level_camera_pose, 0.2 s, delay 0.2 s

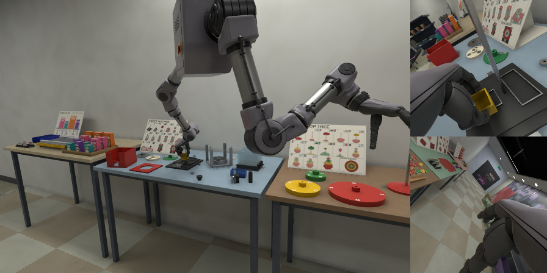R 542 170 681, 13 92 -37, 82 -30 -48, 96, tips 15 -12 123, 26 105 124, 5 106 125, -16 106 122, -40 102 103. L -160 441 1612, 9 98 15, 88 -1 -48, 34, tips 15 -21 124, 23 -70 125, 5 -70 125, -12 -42 56, -28 -40 52. Base. Camera 524, -1 20 98, 100 4 0
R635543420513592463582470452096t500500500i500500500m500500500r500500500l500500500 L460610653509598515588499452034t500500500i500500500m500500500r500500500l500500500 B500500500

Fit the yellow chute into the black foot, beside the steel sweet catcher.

L457613658508599515589500454019t503472491i499515496m500514495r500501500
